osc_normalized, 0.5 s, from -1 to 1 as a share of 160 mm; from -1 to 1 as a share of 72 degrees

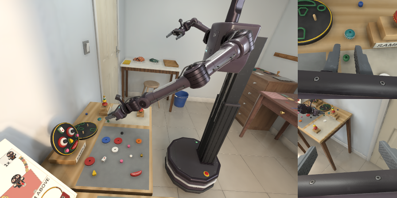R 355 -431 488, 63 61 -47, 70 -71 2, 110. L 730 292 43, 81 -7 -59, -9 -100 0, 25. Base. Camera 469 969 566, 3 -88 -47, -99 -8 9

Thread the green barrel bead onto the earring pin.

[0.000, 0.000, 0.000, 0.000, 0.000, 0.000, -1.00, 0.009, 0.002, -0.156, 0.003, 0.007, 0.000, 0.55, 0.000, 0.000, 0.000]
